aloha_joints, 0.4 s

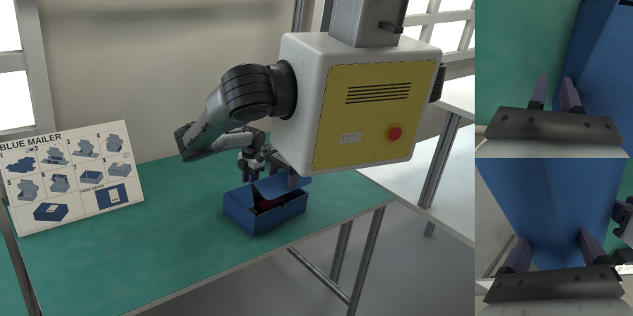R joints 82 14 -129 116 62 -59 6, 319 -40 977, 0 0 -100, 95 30 0, 82. L joints 46 10 -81 70 53 -77 -12, 472 7 876, -7 -2 -100, -95 -30 7, 26. Torso joints 543. Base. Camera -767 589 1733, 80 -34 -49, -35 -93 7
[0.809, 0.182, -1.413, 1.223, 0.928, -1.349, -0.211, 0.27, 1.432, 0.237, -2.244, 2.033, 1.080, -1.029, 0.105, 0.87, 0.543, 0.000, 0.000, 0.000]

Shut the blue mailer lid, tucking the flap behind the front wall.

[0.810, 0.186, -1.413, 1.233, 0.927, -1.353, -0.207, 0.22, 1.311, 0.278, -2.248, 2.092, 0.599, -1.173, 0.321, 0.63, 0.541, 0.000, 0.000, 0.000]
